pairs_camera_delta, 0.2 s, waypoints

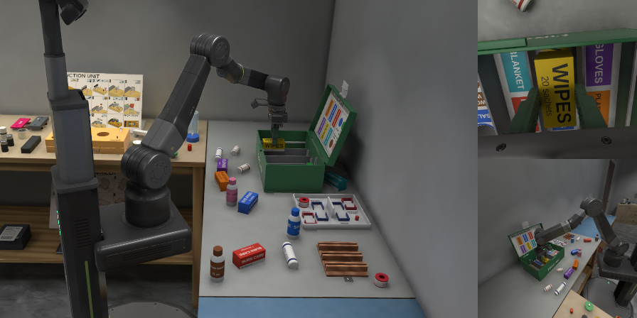R 141 -78 1915, -4 91 41, -6 -42 91, 39. Base. Camera 1642, 4 -91 -42

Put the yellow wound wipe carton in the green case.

position x=-2 y=+45 z=+21 grip=-3 | base forward=+0 left=+0 turn_left=+0.0
